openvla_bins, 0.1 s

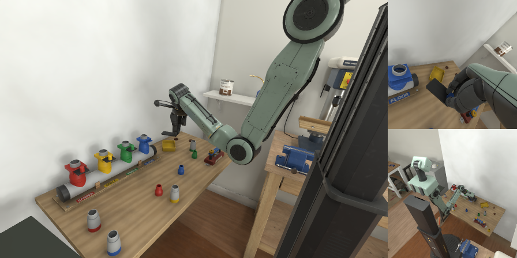R -96 12 970, -11 92 39, 7 -38 92, 6, tips 20 44 149, 30 71 150, 8 68 150, -14 52 68. Base. Camera 610, 10 -92 -38

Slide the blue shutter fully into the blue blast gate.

114 131 122 127 141 132 0 128 128 128 128 128 128 128 128 128 128 128 128 128 128 128
